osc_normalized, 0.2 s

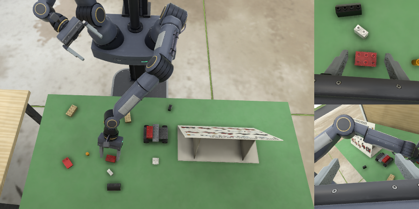R 317 -152 438, 48 81 -34, 79 -56 -25, 110. L 678 -93 50, 56 -10 -82, -19 -98 0, 72. Base. Camera 949 111 1214, -44 2 -90, -2 100 3

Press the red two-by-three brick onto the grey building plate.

[0.000, 0.000, 0.000, 0.000, 0.000, 0.000, -1.00, 0.007, 0.007, -0.081, 0.000, 0.000, 0.000, -0.30, 0.000, 0.000, 0.000]
